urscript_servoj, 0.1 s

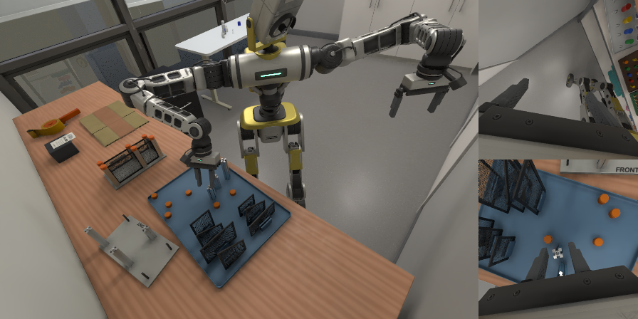R joints 109 68 -122 131 -115 71 84, 393 -280 923, 33 -10 -94, -28 -96 0, 40. L joints 39 102 -24 116 106 -100 21, 301 431 1069, 0 0 -100, 0 -100 0, 110. Torso joints 414. Base. Camera 923 -84 1551, -71 -8 -70, 2 99 -13
servoj([1.8941, 1.1908, -2.1286, 2.2823, -2.0141, 1.2446, 1.4603]) # right
rq_move(163) # right
servoj([0.6828, 1.7822, -0.4114, 2.0284, 1.8443, -1.7452, 0.3725]) # left
rq_move(0) # left
set_torso([0.414])
set_base([0.000, 0.000, 0.0000])

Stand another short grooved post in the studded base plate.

servoj([1.8803, 1.1777, -2.1320, 2.2885, -2.0278, 1.2382, 1.4846]) # right
servoj([0.6825, 1.7811, -0.4096, 2.0276, 1.8449, -1.7476, 0.3731]) # left
set_base([0.000, 0.000, -0.0001])
